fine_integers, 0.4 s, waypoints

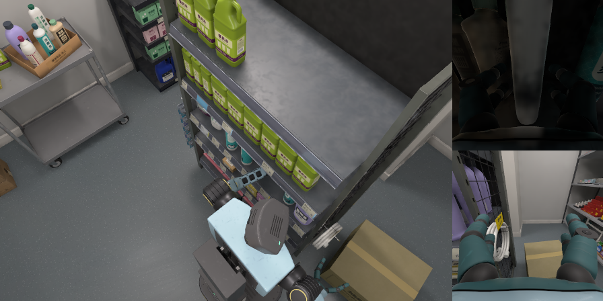R 291 -279 105, 100 1 0, 1 -100 0, 112, tips 19 -67 131, 19 67 130, -19 67 130, -19 -67 131. L 637 304 95, 99 12 0, 12 -99 0, 64, tips 18 41 130, 19 -40 131, -19 -40 131, -19 40 131. Base. Camera -175 -181 1655, 28 39 -88, 77 -63 -3
29108,-27900,10495,-22168,-69,-22152,11170,1893,-6700,13055,1857,6714,13031,-1857,6717,13033,-1857,-6678,13071,63738,30433,9467,-21626,-1313,-21619,6450,1841,4054,13045,1857,-4016,13093,-1857,-4033,13097,-1857,4032,13072,0,0,0

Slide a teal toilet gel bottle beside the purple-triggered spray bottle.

29066,-27868,10522,-22196,-206,-22153,11170,1904,-6763,13082,1857,6744,13068,-1857,6721,13028,-1857,-6669,13078,58538,25641,9467,-22853,1349,-22766,7260,1841,4460,13045,1857,-4433,13094,-1857,-4457,13097,-1857,4452,13074,-1,0,0
